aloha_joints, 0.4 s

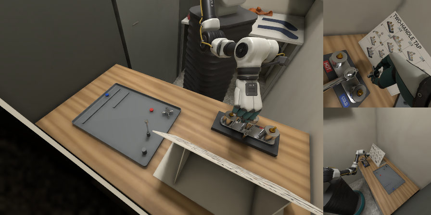R joints 36 9 78 -5 -79 19, 611 -335 155, 0 0 -100, 92 -39 0, 11, tips 15 27 124, 16 62 125, 7 45 63, -11 43 56, -22 42 51. Torso joints 448. Base. Camera 809 -699 589, -62 20 -76, 35 93 -4
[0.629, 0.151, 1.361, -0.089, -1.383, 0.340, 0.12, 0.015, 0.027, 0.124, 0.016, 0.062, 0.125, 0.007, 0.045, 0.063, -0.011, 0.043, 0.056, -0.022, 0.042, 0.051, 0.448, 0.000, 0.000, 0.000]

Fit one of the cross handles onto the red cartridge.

[0.684, 0.099, 1.330, -0.102, -1.398, 0.284, 0.00, 0.016, 0.040, 0.121, 0.017, 0.050, 0.122, 0.007, 0.045, 0.063, -0.011, 0.043, 0.056, -0.021, 0.041, 0.051, 0.448, 0.000, 0.000, 0.000]
